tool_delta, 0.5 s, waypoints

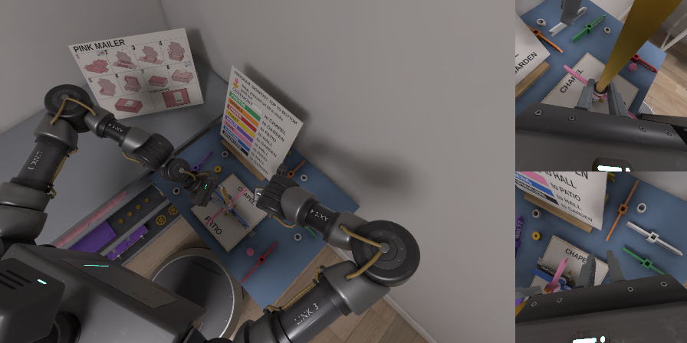R 61 808 262, 4 91 42, 99 0 -11, 22. L -94 818 227, 66 71 -25, -35 0 -93, 25. Base. Camera 961, 2 92 38, 100 -2 0

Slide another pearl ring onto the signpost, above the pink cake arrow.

R500500500 L486500514499500501519 B500500500
